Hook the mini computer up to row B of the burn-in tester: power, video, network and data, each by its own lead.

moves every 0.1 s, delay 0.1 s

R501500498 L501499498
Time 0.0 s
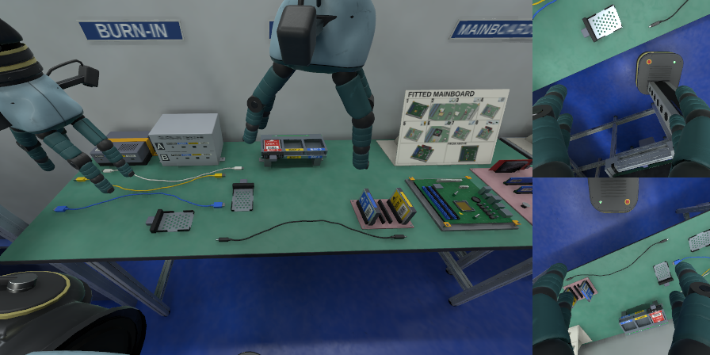C544 R515534303500600500407500536112t519434631i519566631m481566631r481434631e569499252 L431554310500600500593500464112t519566631i519434631m481434631r481566631e394516245

L502500499500500499500
L506502500500498496500
L513506503501496491500
L523511506501493484500e496506503
L535514509500489477500e494509504
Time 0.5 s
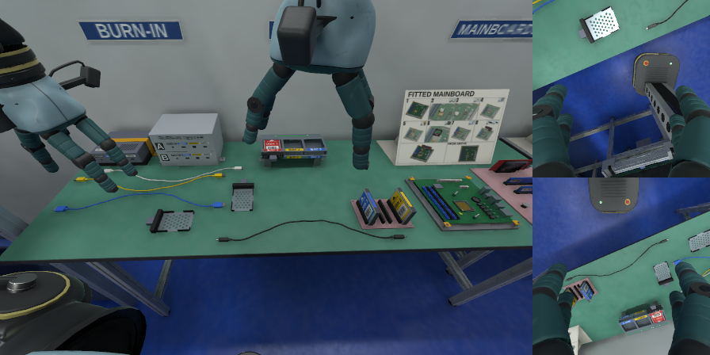C544 R515534303500600500407500536112t519434631i519566631m481566631r481434631e569499253 L434555311506600500594494467112t519566631i519434631m481434631r481566631e393517246

L546514512498484469500e492511505
L556511514496478461500e490516507
L563505518492472454500e489519508
L566497523486465449500
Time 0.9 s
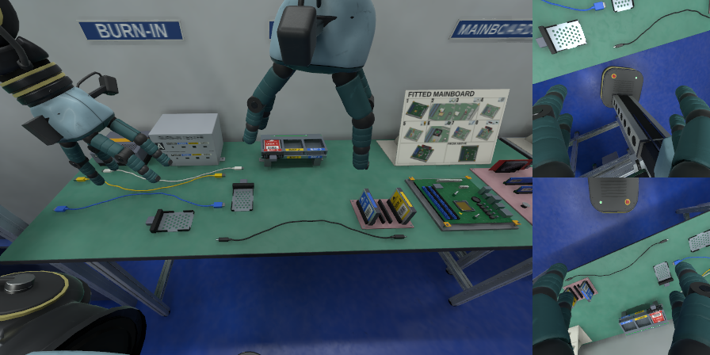C544 R515534303500600500407500536112t519434631i519566631m481566631r481434631e569499252 L447559315535594502592466482112t519566631i519434631m481434631r481566631e392520248

L564488530479459445500
L557481538471453441500
L545480547462448440500e488529514
L529487556452444440500e488531515
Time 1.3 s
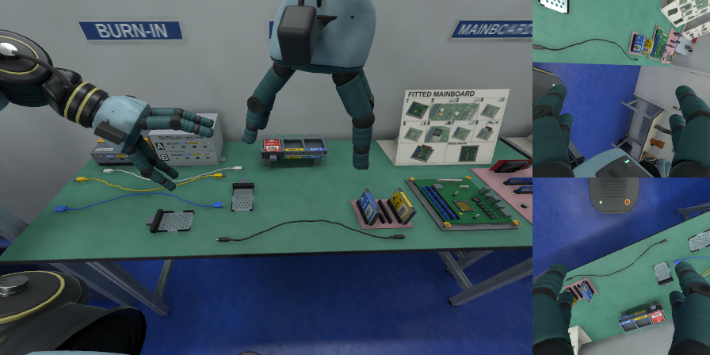C544 R515534303500600500407500536112t519434631i519566631m481566631r481434631e569499252 L471555327584553515545418536112t519566631i519434631m481434631r481566631e387529253

L511503563443442441500e490532518
L495527564435440444500e492531519
L483556557428439449500
L477587540422439456500
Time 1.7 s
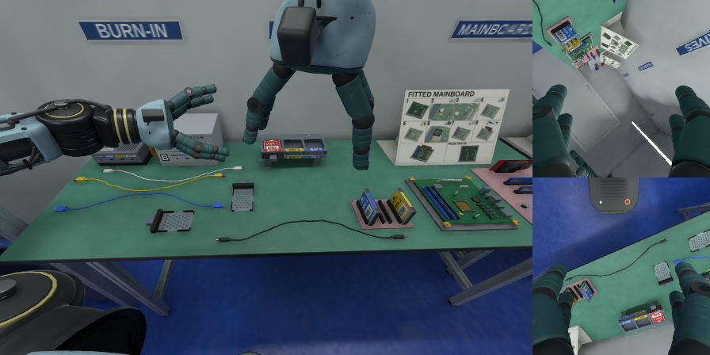C544 R515534303500600500407500536112t519434631i519566631m481566631r481434631e570499252 L475556349584515553456461581112t519566631i519434631m481434631r481566631e384539260

L474609517420439463500
L472609500421439468500
L472586493427438470500
L475559490433437472500
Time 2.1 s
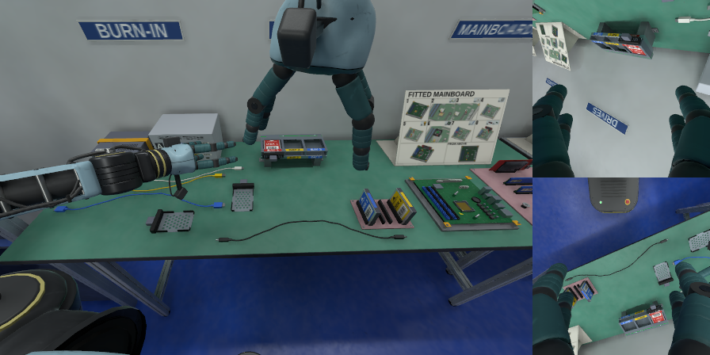C544 R515534303500600500407500536112t519434631i519566631m481566631r481434631e570499252 L467585358554539575417542538112t519566631i519434631m481434631r481566631e383546265

L481538483439438476500
L487525473444442482500
L493515462449447488500
L498506456455454494500
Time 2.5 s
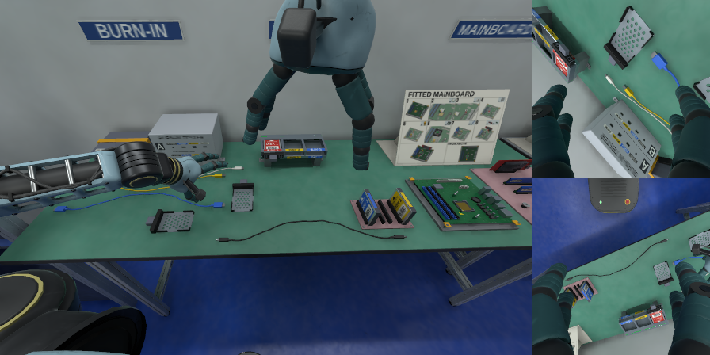C544 R515534303500600500407500536112t519434631i519566631m481566631r481434631e570499252 L459603353523578558442559443112t519566631i519434631m481434631r481566631e385550275

L500499453460462498500
L501493455466469502500
L500490460471476504500
L500489467477482505500
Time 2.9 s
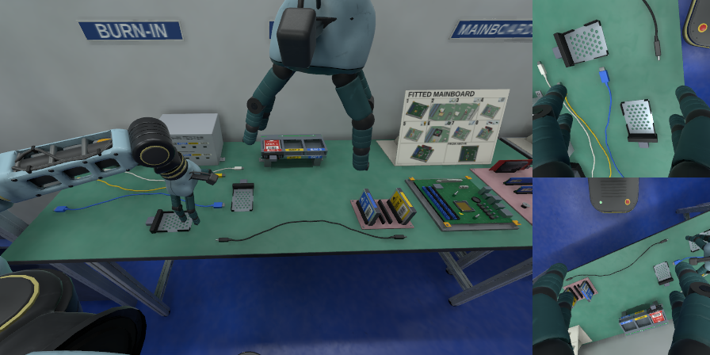C544 R515534302500600500407500536112t519434631i519566631m481566631r481434631e569499252 L458604336507598519486519403112t519566631i519434631m481434631r481566631e389554285

L500490476484488504500
L500493484490493503500
L500496492495496502500
L500498496
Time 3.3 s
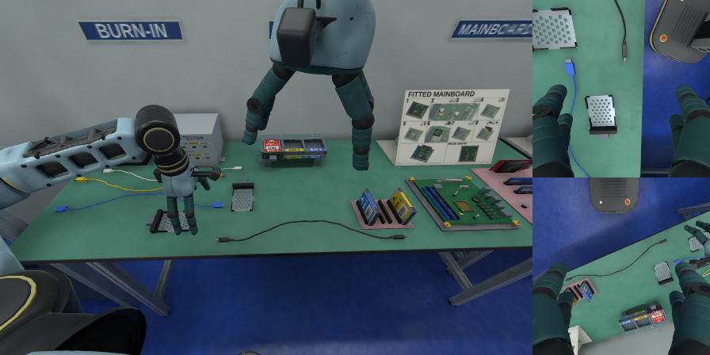C544 R515534302500600500407500536112t519434631i519566631m481566631r481434631e569499252 L457602328502600501500501400112t519566631i519434631m481434631r481566631e391555288

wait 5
L501499498
hold
hold
L501499498
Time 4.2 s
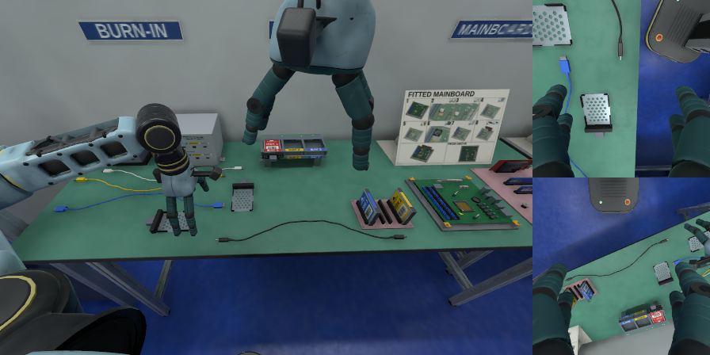C544 R515534302500600500407500536112t519434631i519566631m481566631r481434631e569499252 L457602328501600500501500400112t519566631i519434631m481434631r481566631e391555289

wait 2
R501500499t500501500i500499500m500499500r500501500 Lt500499500i500501500m500501500r500499500
R505507501500501500500t500512500i500488500m500488500r500512500 L503500499t500488500i500512500m500512500r500488500
R510516504500502500500 L506502499
R517528507500506500500t500511499i500489499m500489499r500511499 L509506499t500489500i500511500m500511500r500489500
R523537510500510500500t500511499i500490499m500490499r500510499e520508503 L511510499t500489500i500511500m500511500r500490500
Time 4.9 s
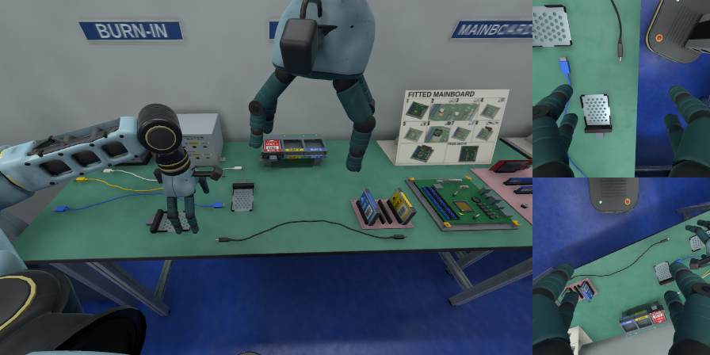C544 R517538304500600500407500537094t519445631i519555632m481555632r481445632e573500253 L458602328502600500501500400095t519555631i519444631m481444631r481556632e392555290

R528548514500515500500t500512500i500489500m500489500r500511500e523509503 L512514499t500489500i500511500m500511500r500489500
R532556516500519500500t500513500i500488500m500488500r500512500e523511504 L512517499500500500500t500489500i500511500m500511500r500489500
R534561517500523500500t500513500i500488500m500488500r500512500e523513505 L512519498t500489500i500511500m500511500r500490500
R535562517500525500500t500512500i500488500m500488500r500512500e521515506 L513520499t500489500i500511500m500511500r500489500
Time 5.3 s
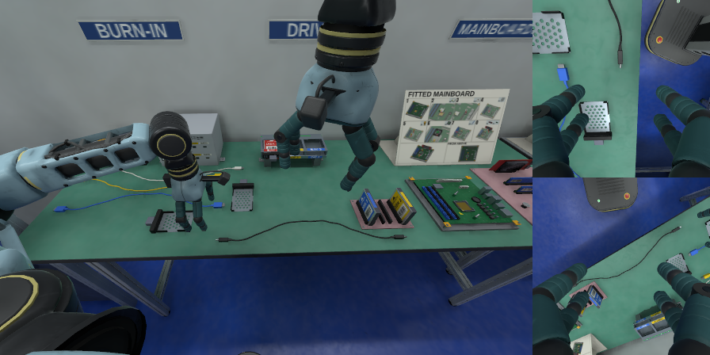C544 R524551308500600500413500550071t519458631i519545631m481545631r481455631e578503254 L461606328501600500501500400072t519543631i519455632m481455631r481545632e393557292

R535562517501527500500t500512500i500488500m500488500r500512500e518515508 L513521499t500489500i500511500m500511500r500489500e507505509
R535562517501527500500t500512500i500488500m500488500r500512500e515516509 L512521499500499500500t500488500i500511500m500511500r500489500
R534562517500528500500t500511500i500488500m500488500r500512500e513517511 L512520499t500488500i500512500m500512500r500488500
R534562517500528501500t500505500i500489500m500489500r500511500e511520513 L512520498t500494499i500513499m500512499r500488499
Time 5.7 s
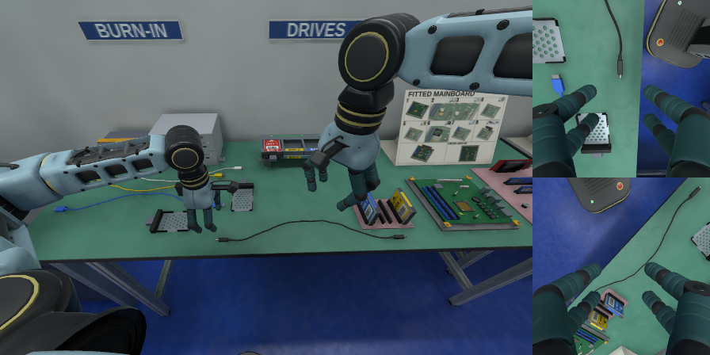C544 R536572315500600499432500574041t519473631i519531631m481531631r481469631e584507256 L465613328501600500501500400046t519529632i519467632m481467632r481533632e396559295

R534562517500528500500t500503500i500495500m500495500r500505500e514527516 L512521499t500494499i500506499m500506499r500494499
R534563518501528500500e516532517 L512521499i500506500m500506500r500494500
R534563517501527500500t500509497i500489496m500489496r500511496e518539518 L512521499t500496499i500507498m500507498r500493498
R533564517501526500500t500501500i500498500m500498500r500502500e515540517 L513520499t500484494i500525490m500525490r500475490
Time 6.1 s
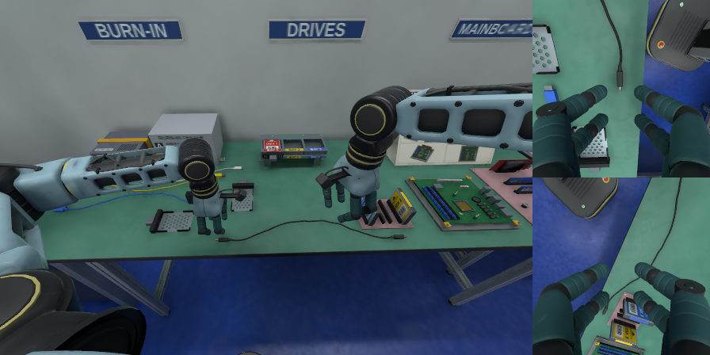C544 R547594321499600499460501591026t519480631i519522631m481522631r481478631e589516261 L469621328501600499502499400027t519520631i519478631m481477631r481523631e398562298

R532564516501524500500t500507498i500487496m500487496r500513496e515545516 L513520498t500495499i500509498m500509498r500491498
R530563516501521500500t500496501i500503501m500503501r500497501e514548514 L513519499t500504502i500494502m500495502r500505502
R527557514501516500500e512546511 L512516499
R522549511501511500500i500506502m500506502r500494502 L511513499500499500500i500491503
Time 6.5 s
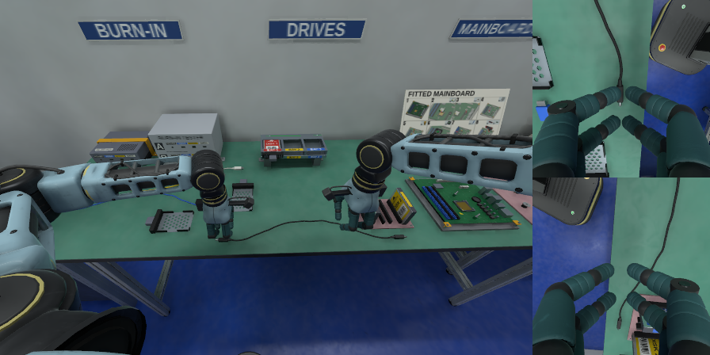C544 R558618328498600499489501599015t519483630i519515629m481515629r481485629e595534268 L474628328501600500502500400013t519516630i519487629m481487629r481514629e402566302

R515537507501507499500 L509508499
R509527504 L507504499
R505515501e502515502
hold
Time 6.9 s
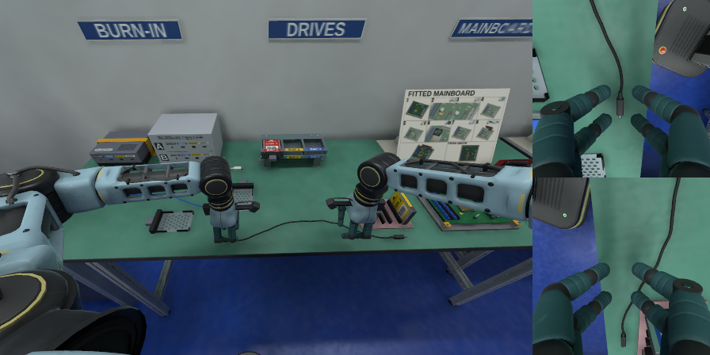C544 R563630330499600499497501600023t519480631i519519631m481519631r481481631e595541269 L476631328501600499503499400022t519519631i519481631m481481631r481519631e404567303

hold
hold
hold
hold
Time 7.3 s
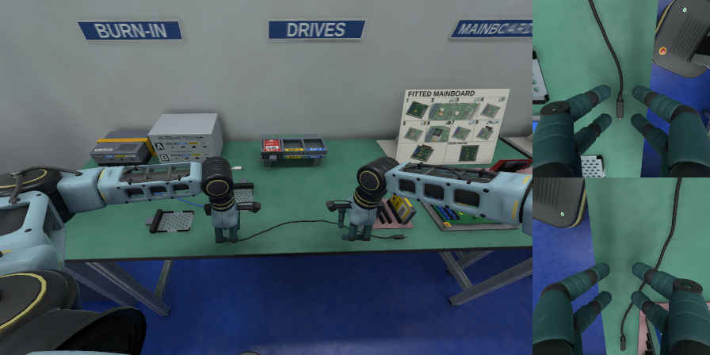C544 R563631330499600500498500600023t519480631i519519631m481519631r481481631e596543269 L477631328501600499503499400022t519519631i519481631m481481631r481519631e404567303

hold
hold
R500499498
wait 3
L500505498
L500511498
L499515498
L499516499
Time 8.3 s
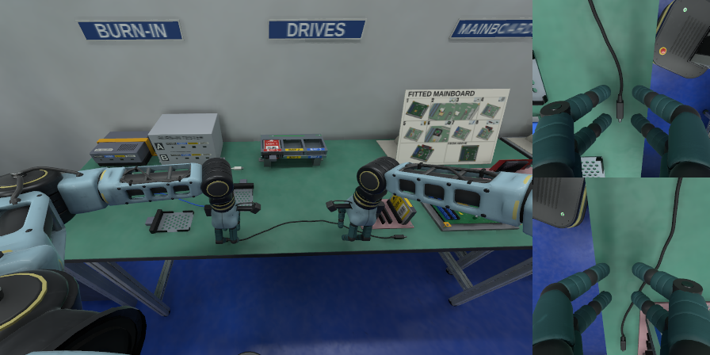C544 R563631330499600500498500600023t519480631i519519631m481519631r481481631e596543269 L477634328501600499503499400022t519519631i519481631m481481631r481519631e405568303

L499516499
L500515499
L500513499
L501509499
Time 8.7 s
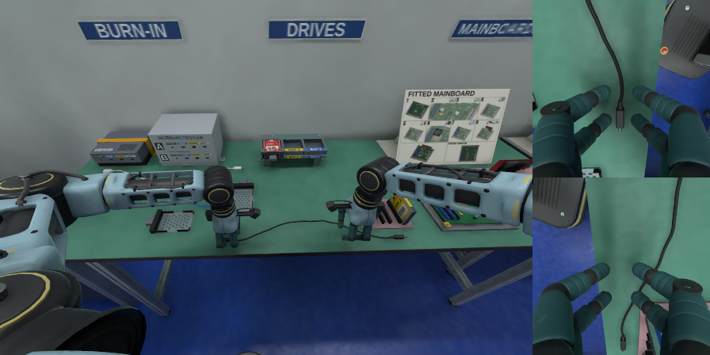C544 R563631330499600500498500600023t519480631i519519631m481519631r481481631e596543269 L476638328501600499503499400022t519519631i519481631m481481631r481519631e405569303

L500505499
hold
L500502498
Li500499500m500499501
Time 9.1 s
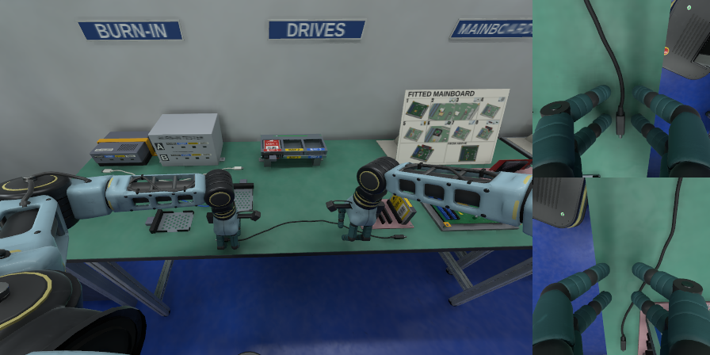C544 R563631331499600500498500600023t519480631i519519631m481519631r481481631e596543270 L476641328501600500503500400022t519519631i519481631m481481631r481519631e405570303

Lt500501500
Lr500500501
Lt500495500i500504500m500504500r500496500
Lt500495500
L501502499500500499500t500495500i500504500r500495500
Lt500495500i500504500m500505500r500496500
Lt500495500i500504500r500496500
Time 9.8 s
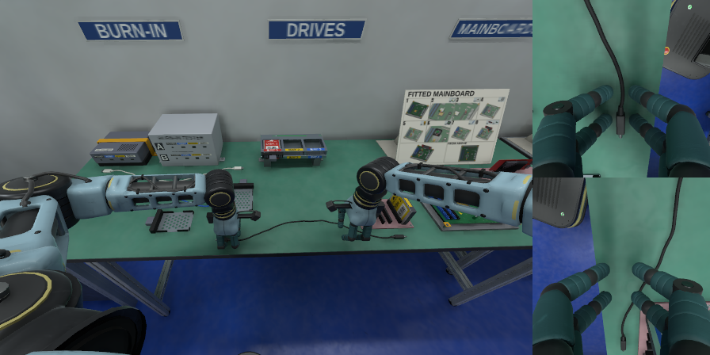C544 R563631331499600500498500600023t519480631i519519631m481519631r481481631e596543270 L477640329501600500503500400014t519515631i519484631m481482631r481517631e405570303

Lt500495500i500504500m500504500r500496500
L500502498t500495500i500504500m500505500r500495500
Lt500495500i500504500
Lt500495500i500504500m500505500r500495500
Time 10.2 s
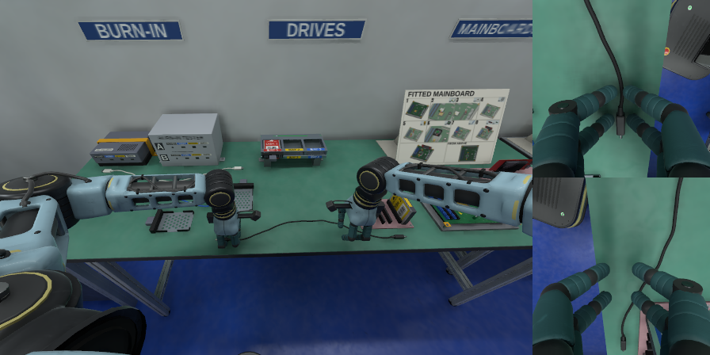C544 R563631331499600500498500600023t519480631i519519631m481519631r481481631e596543270 L477640329501600500503500400004t519509631i519489631m481485631r481513631e405570303

Lt500495500i500504500m500505500r500495500
Lt500494500i500505500m500501500r500499500
Li500506500r500501500
Li500507499
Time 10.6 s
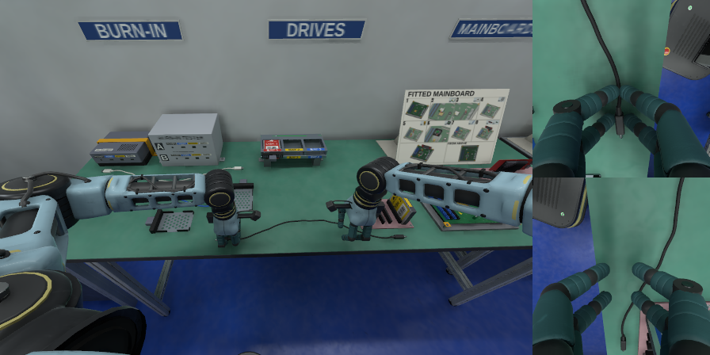C544 R563631330499600500498500600023t519480631i519519631m481519631r481481631e596543270 L477640329501600500503500400000t519505632i519490632m481485632r481510631e405570303

Li500509498
hold
Lt500495498i500506498m500503499r500497499
Lt500481489i500527484m500525488r500476487
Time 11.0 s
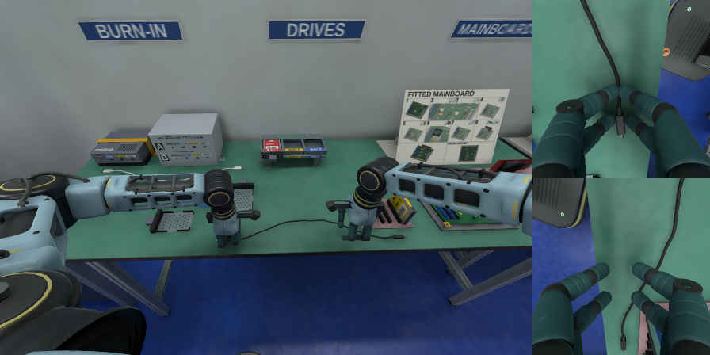C544 R563631331499600500498500600023t519480631i519519631m481519631r481481631e596543270 L477640329502600500503500400000t518504633i519491633m481486632r481512632e405570303

Lt500468477i500544464m500542470r500459469
Lt500462466i500550446m500548453r500453452
Lr500454453
hold
